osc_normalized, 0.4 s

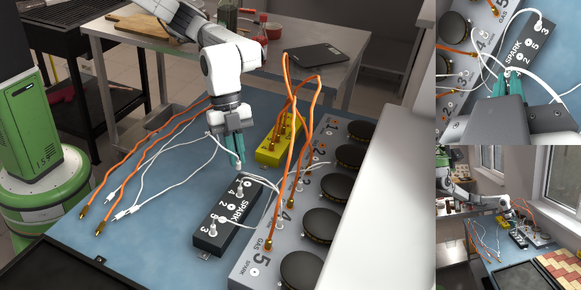R 863 -91 143, 35 -24 -90, -74 -66 -11, 11. Base. Camera 1152 -726 721, -37 70 -61, 88 48 1

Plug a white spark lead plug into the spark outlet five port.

[0.166, -0.450, -0.187, -0.295, -0.096, 0.157, 0.99, 0.000, 0.000, 0.000]
